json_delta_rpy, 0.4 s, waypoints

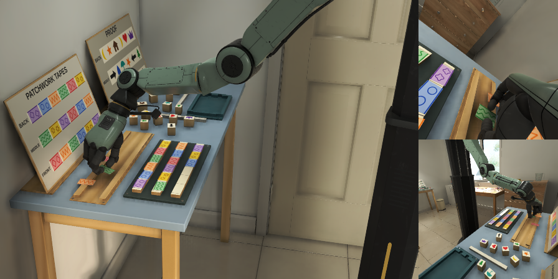R 667 149 821, 16 4 -99, 0 100 4, 9, tips 22 35 128, 24 74 130, 8 52 84, -13 50 75. Base. Camera -183 1212 1565, 40 -81 -43, -89 -45 3

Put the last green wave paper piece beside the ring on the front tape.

{"arm": {"position": {"x": -74.0, "y": -45.3, "z": 22.5}, "rotation": {"roll": 0.6, "pitch": 3.6, "yaw": -26.8}, "grip": 0.07, "thumb": {"thumb_x": 0.1, "thumb_y": 0.3, "thumb_z": -0.7}, "index": {"index_x": 0.1, "index_y": -1.2, "index_z": -0.4}, "middle": {"middle_x": 0.0, "middle_y": 0.0, "middle_z": -0.1}, "ring": {"ring_x": 0.0, "ring_y": 0.1, "ring_z": 0.0}}}
